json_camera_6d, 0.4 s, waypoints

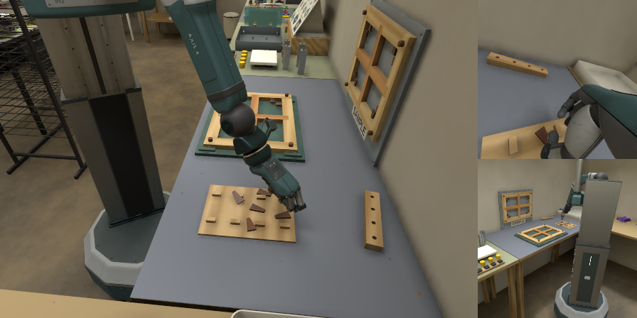R 112 107 697, 16 69 70, 61 49 -62, 16, tips 17 25 106, 17 68 107, 6 44 74. Base. Camera 1366, 1 -79 -62
{"arm": {"position": [0.112, 0.107, 0.697], "rotation": [0.773, -0.531, 0.348, 0.615, 0.489, -0.619], "gripper": 0.016, "thumb": [0.017, 0.025, 0.106], "index": [0.017, 0.068, 0.107], "middle": [0.006, 0.044, 0.074]}, "base": [0.000, 0.000, 0.000]}

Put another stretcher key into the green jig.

{"arm": {"position": [0.112, 0.149, 0.727], "rotation": [0.784, -0.532, 0.319, 0.594, 0.495, -0.634], "gripper": 0.016, "thumb": [0.017, 0.026, 0.106], "index": [0.017, 0.068, 0.108], "middle": [0.006, 0.044, 0.074]}, "base": [0.000, 0.000, 0.000]}
